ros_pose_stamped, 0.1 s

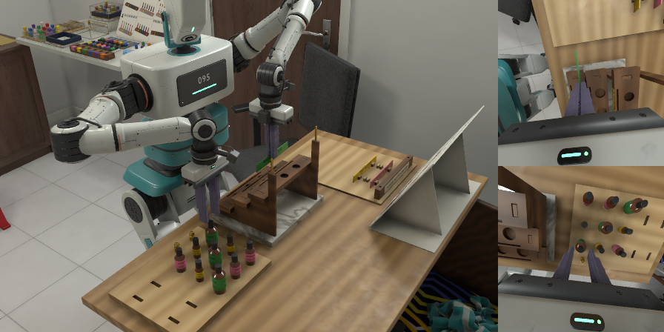R 399 -248 120, 0 0 -100, 8 -100 0, 34. L 343 81 140, 0 4 -100, 100 8 0, 2. Base. Camera 1243 -1005 922, -58 64 -51, 75 66 -3
right_pose: {position: {x: 0.3989, y: -0.2481, z: 0.1202}, orientation: {x: -0.999, y: -0.040, z: 0.001, w: 0.000}}
right_gripper: {position: 0.0345}
left_pose: {position: {x: 0.3434, y: 0.0814, z: 0.1400}, orientation: {x: -0.679, y: -0.734, z: -0.012, w: 0.014}}
left_gripper: {position: 0.0017}
base: {forward: 0.0000, left: 0.0000, turn_left: 0.000}

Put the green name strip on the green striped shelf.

right_pose: {position: {x: 0.3992, y: -0.2479, z: 0.1205}, orientation: {x: -0.999, y: -0.040, z: 0.000, w: 0.001}}
left_pose: {position: {x: 0.3316, y: 0.0345, z: 0.1294}, orientation: {x: -0.679, y: -0.734, z: -0.008, w: 0.011}}
left_gripper: {position: 0.0000}
